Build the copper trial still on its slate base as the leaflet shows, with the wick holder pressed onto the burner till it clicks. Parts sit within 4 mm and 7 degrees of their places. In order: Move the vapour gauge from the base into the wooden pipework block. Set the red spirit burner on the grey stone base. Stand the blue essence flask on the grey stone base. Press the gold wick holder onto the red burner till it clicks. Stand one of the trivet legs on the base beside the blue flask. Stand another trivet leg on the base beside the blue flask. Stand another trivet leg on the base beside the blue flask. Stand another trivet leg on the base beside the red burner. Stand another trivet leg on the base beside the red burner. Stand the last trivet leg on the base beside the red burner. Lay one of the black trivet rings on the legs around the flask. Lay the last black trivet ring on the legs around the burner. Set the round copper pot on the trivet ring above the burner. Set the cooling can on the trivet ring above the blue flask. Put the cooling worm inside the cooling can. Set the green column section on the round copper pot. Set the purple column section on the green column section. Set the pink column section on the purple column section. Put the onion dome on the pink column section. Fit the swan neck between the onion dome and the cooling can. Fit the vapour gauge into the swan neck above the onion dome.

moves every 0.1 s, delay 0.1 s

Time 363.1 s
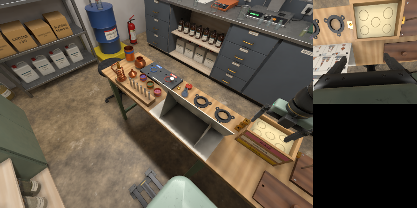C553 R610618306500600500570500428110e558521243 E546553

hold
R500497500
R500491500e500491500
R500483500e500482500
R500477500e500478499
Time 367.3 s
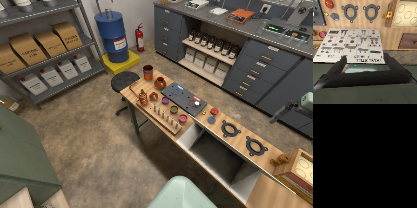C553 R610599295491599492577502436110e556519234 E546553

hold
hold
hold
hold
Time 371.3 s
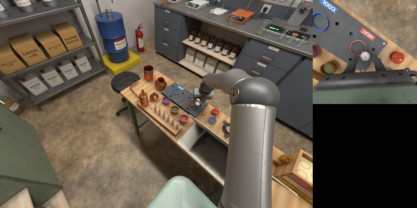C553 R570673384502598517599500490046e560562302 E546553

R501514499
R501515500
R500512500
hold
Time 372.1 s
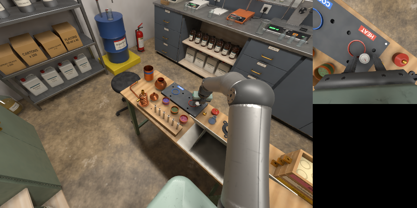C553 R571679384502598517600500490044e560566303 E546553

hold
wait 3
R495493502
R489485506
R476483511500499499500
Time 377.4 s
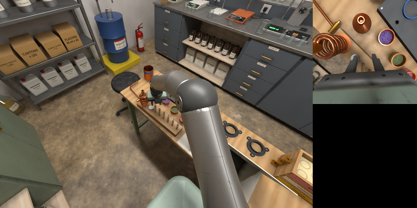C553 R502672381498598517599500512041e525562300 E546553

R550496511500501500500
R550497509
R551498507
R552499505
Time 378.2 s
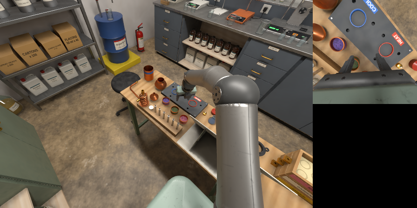C553 R550670387498598517600500510064e553561302 E546553

R551502494
R551503492
R550503490500501500500
R549504488
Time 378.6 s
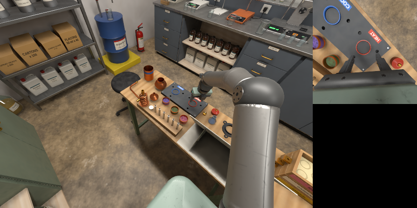C553 R569671385498598517600500509064e563561300 E546553

R548505485
R547507483
R544508483500501500500
R533510486
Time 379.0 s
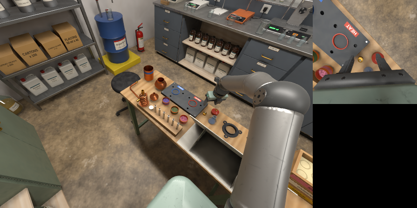C553 R591673378498598517600500508064e575562297 E546553

R521511490
R509507495
R503502498
hold
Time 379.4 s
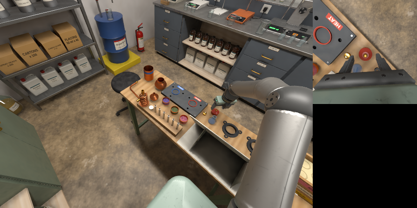C553 R601677374498598518600500507064e581564295 E546553

hold
R500511500
R500520501500500499500
R500522501
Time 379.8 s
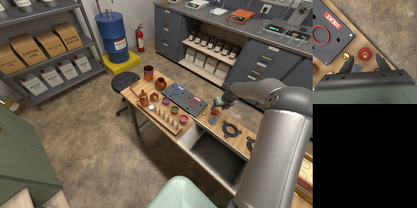C553 R601680374498598517600500507064e582564296 E546553

R500518500
R501514500500500500500
R500510500
R500505500
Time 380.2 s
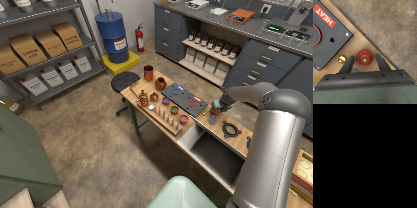C553 R601687374499599517600500507064e582569298 E546553

hold
hold
R500500500500500500475
hold
hold
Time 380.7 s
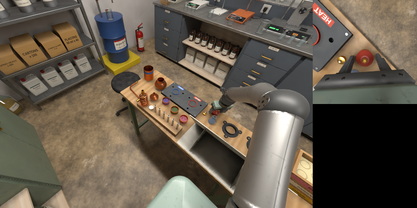C553 R601688374499599517600500507053e582570299 E546553

hold
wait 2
R497487502
R491474504
R476470510
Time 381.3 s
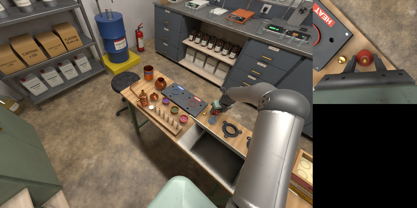C553 R601686374499599517600500507049e582569298 E546553

R462474517
R454483522
R452491523
R451501522
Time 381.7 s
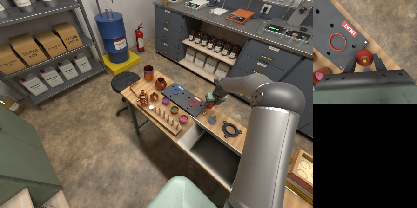C553 R586675381499598517600500507049e572564299 E546553

R454506522
R466512516
R479515510
R491509504
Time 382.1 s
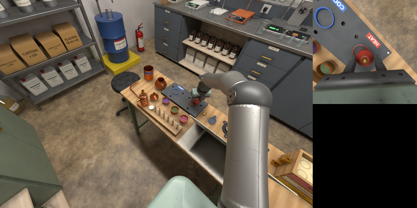C553 R567678390499599517600499507049e561569305 E546553

R498502501
hold
R500500500
hold
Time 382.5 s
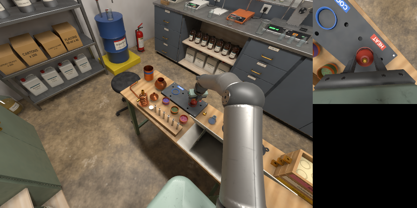C553 R565680391499598517600500507049e560571306 E546553

R500502500
R500504500
R500505500
R500505500
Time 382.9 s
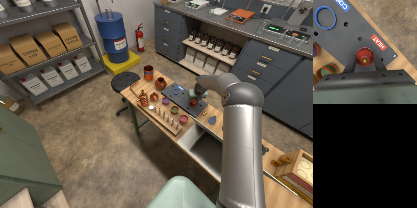C553 R565681391499599517600500507049e560572307 E546553

R500505500
R500504500
hold
hold
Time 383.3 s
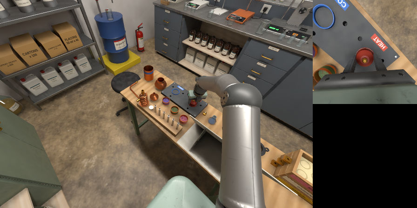C553 R565683391499599517600500507049e560573308 E546553

R500501500500500500510
hold
hold
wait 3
R500489500
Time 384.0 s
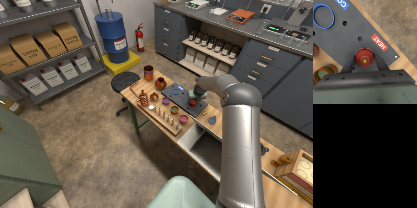C553 R565683391499599517600500507059e560573308 E546553

R501479499
R502474497
R505476494501500500500
R512480485502500500500
